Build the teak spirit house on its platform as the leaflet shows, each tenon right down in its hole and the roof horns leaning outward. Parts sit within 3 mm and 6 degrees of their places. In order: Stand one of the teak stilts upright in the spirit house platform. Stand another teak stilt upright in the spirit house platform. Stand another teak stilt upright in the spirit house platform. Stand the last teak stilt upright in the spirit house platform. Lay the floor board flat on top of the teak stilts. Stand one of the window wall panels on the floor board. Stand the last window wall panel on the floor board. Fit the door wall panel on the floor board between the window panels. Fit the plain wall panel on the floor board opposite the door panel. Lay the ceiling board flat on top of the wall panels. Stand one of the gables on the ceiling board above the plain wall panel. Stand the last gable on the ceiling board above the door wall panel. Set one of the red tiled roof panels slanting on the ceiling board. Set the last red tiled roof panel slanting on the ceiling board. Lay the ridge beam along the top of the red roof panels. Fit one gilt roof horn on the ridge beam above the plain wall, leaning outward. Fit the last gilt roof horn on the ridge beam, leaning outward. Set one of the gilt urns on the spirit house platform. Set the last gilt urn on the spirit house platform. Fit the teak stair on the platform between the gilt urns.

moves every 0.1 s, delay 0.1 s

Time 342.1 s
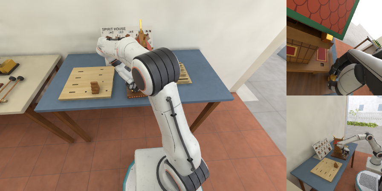C551 R485641382496600499592503461017t522546676i534584678m508584678r486561580l469559573e509548308 E496551

hold
R501502499
hold
R501501499
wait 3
R501499499
R500499499
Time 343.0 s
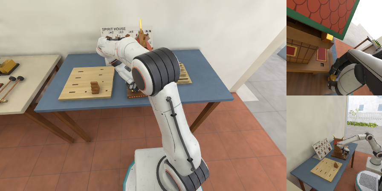C551 R485641382496600499592503461017t522546676i534584678m508584678r486561580l469559573e509547308 E496551

R500499500
R502498500
hold
R502499499
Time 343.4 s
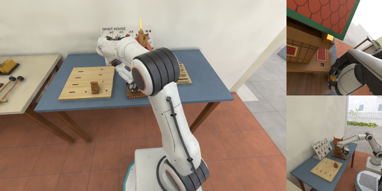C551 R485641382496600499592503461017t522546676i534584678m508584678r486561580l469559573e509548308 E496551

R502500499
R502501499
R501501499t500512497i498493498
R501501499
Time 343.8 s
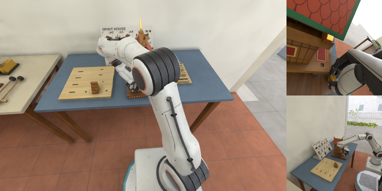C551 R486641382496600499592503461017t521546676i533584678m508584678r486561580l469559573e509548308 E496551

R501501500
R502501500
R502501499
R501501499
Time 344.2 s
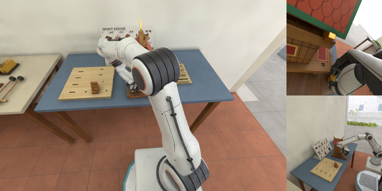C551 R486642382496600499592503461017t521546676i533584678m508584678r486561580l469559573e509548308 E496551

hold
R501501500
hold
R501501499500500500500
